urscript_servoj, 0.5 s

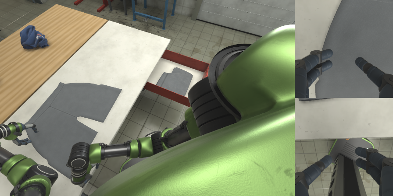R joints -64 7 98 34 -84 123, 226 222 879, 0 0 -100, 56 -83 0, 42, tips 0 -30 146, 12 29 147, -12 29 147. L joints 30 28 69 40 -96 95, 596 439 884, 0 0 -100, 50 -87 0, 41, tips 0 30 146, 12 -28 147, -12 -28 147. Torso joints 675. Base. Head -34 62. Camera 87 -31 1661, 38 -26 -88, -56 -83 0
servoj([-1.1211, 0.1239, 1.7135, 0.5952, -1.4634, 2.1442]) # right
rq_move(170) # right
set_thumb([0.000, -0.030, 0.146]) # right
set_index([0.012, 0.029, 0.147]) # right
set_middle([-0.012, 0.029, 0.147]) # right
servoj([0.5248, 0.4867, 1.2122, 0.7018, -1.6698, 1.6536]) # left
rq_move(172) # left
set_thumb([0.000, 0.030, 0.146]) # left
set_index([0.012, -0.028, 0.147]) # left
set_middle([-0.012, -0.028, 0.147]) # left
set_torso([0.675])
set_base([0.000, 0.000, 0.0000])
set_head([-0.5936, 1.0855])

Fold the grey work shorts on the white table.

servoj([-1.1216, 0.1202, 1.7191, 0.5948, -1.4634, 2.1448]) # right
rq_move(171) # right
set_index([0.012, 0.029, 0.146]) # right
servoj([0.5239, 0.4827, 1.2214, 0.7017, -1.6719, 1.6567]) # left
rq_move(171) # left
set_thumb([0.000, 0.030, 0.145]) # left
set_index([0.012, -0.029, 0.147]) # left
set_middle([-0.012, -0.029, 0.147]) # left
set_base([0.053, 0.090, -0.0928])
